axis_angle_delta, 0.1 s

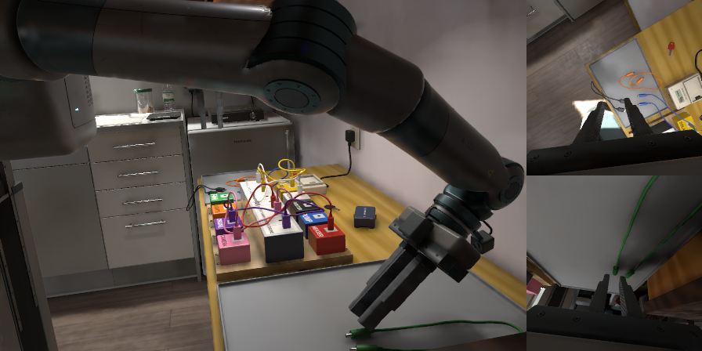R 549 -374 43, -71 -2 -70, 2 -100 0, 22. L 397 491 213, 0 0 -100, 94 -35 -1, 46. Base. Camera 334 -862 400, 16 95 -26, 98 -18 -6

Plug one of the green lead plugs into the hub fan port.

right position: 0.1 0.0 -2.0; rotation: -0.20 -0.90 0.39 0.1
left position: 0.0 0.0 0.0
base: 0.0 0.0 0.0
